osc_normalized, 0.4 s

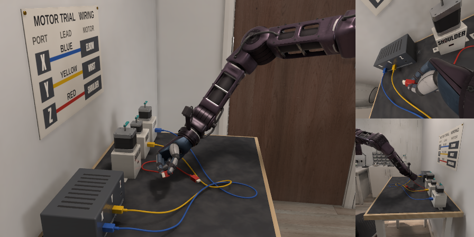R 461 -439 75, 56 74 -38, 60 -67 -43, 0, tips 12 29 104, 13 47 106, 5 37 54, -8 33 49, -17 32 45. Base. Camera 845 221 497, -51 -79 -34, -84 54 1

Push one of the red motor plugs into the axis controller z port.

[0.094, 0.010, 0.016, 0.333, 0.084, -0.278, 0.99, 0.000, 0.000, 0.000, 0.000, 0.000, 0.000, 0.000, 0.000, 0.000, 0.000, 0.000, 0.000, 0.000, 0.000, 0.000, 0.000, 0.000, 0.000]
